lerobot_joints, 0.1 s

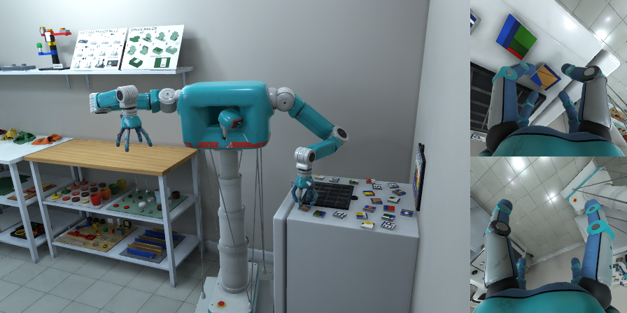R joints 49 84 -30 128 101 -102 -33, 335 -349 334, 0 0 -100, 0 100 0, 126, tips 0 -73 123, 72 0 123, 0 72 123, -72 0 123. L joints -8 53 -18 126 -135 92 10, 256 373 45, 1 0 -100, 90 -45 1, 56, tips 0 35 123, 34 0 123, 0 -34 123, -34 0 123. Torso joints 593. Base. Camera 1764 307 756, -94 -15 -31, -14 99 -4
{"right_j1.pos": 49.4, "right_j2.pos": 83.5, "right_j3.pos": -30.1, "right_j4.pos": 127.8, "right_j5.pos": 101.2, "right_j6.pos": -102.1, "right_j7.pos": -33.1, "right_grip.pos": 100, "right_thumb_x.pos": 0.0, "right_thumb_y.pos": -72.6, "right_thumb_z.pos": 123.2, "right_index_x.pos": 72.4, "right_index_y.pos": 0.0, "right_index_z.pos": 123.3, "right_middle_x.pos": 0.0, "right_middle_y.pos": 72.4, "right_middle_z.pos": 123.3, "right_ring_x.pos": -72.4, "right_ring_y.pos": 0.0, "right_ring_z.pos": 123.3, "left_j1.pos": -8.1, "left_j2.pos": 53.0, "left_j3.pos": -18.1, "left_j4.pos": 126.3, "left_j5.pos": -134.8, "left_j6.pos": 92.5, "left_j7.pos": 9.8, "left_grip.pos": 44, "left_thumb_x.pos": 0.0, "left_thumb_y.pos": 34.9, "left_thumb_z.pos": 123.3, "left_index_x.pos": 34.3, "left_index_y.pos": 0.0, "left_index_z.pos": 123.0, "left_middle_x.pos": 0.0, "left_middle_y.pos": -34.2, "left_middle_z.pos": 123.0, "left_ring_x.pos": -34.2, "left_ring_y.pos": 0.0, "left_ring_z.pos": 123.0, "t1.pos": 592.6, "forward.pos": 0.0, "left.pos": 0.0, "turn_left.pos": 0.0}

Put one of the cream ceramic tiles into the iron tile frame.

{"right_j1.pos": 49.5, "right_j2.pos": 83.5, "right_j3.pos": -30.2, "right_j4.pos": 127.7, "right_j5.pos": 101.1, "right_j6.pos": -102.1, "right_j7.pos": -33.1, "right_grip.pos": 100, "right_thumb_x.pos": 0.0, "right_thumb_y.pos": -72.5, "right_thumb_z.pos": 123.2, "right_index_x.pos": 72.3, "right_index_y.pos": 0.0, "right_index_z.pos": 123.3, "right_middle_x.pos": 0.0, "right_middle_y.pos": 72.3, "right_middle_z.pos": 123.3, "right_ring_x.pos": -72.3, "right_ring_y.pos": 0.0, "right_ring_z.pos": 123.3, "left_j1.pos": -9.7, "left_j2.pos": 53.6, "left_j3.pos": -18.0, "left_j4.pos": 126.9, "left_j5.pos": -135.3, "left_j6.pos": 91.3, "left_j7.pos": 9.5, "left_grip.pos": 44, "left_thumb_x.pos": 0.0, "left_thumb_y.pos": 34.5, "left_thumb_z.pos": 122.9, "left_index_x.pos": 34.6, "left_index_y.pos": 0.0, "left_index_z.pos": 123.3, "left_middle_x.pos": 0.0, "left_middle_y.pos": -34.5, "left_middle_z.pos": 123.3, "left_ring_x.pos": -34.5, "left_ring_y.pos": 0.0, "left_ring_z.pos": 123.3, "t1.pos": 592.5, "forward.pos": 0.0, "left.pos": 0.0, "turn_left.pos": 0.0}
